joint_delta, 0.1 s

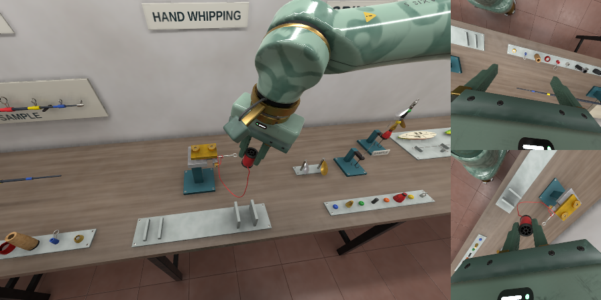R joints 131 36 -103 123 -100 89 -84, 413 -100 262, 14 11 -98, 60 78 17, 25. L joints 150 86 -117 116 156 -139 85, 374 430 283, 0 0 -100, 0 100 0, 110. Torso joints 268. Base. Head -8 45. Camera 176 -11 525, 70 -10 -71, -14 -99 0

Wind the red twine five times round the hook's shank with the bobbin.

R446463436425486492350475 L500499500500500500500500 B500500500
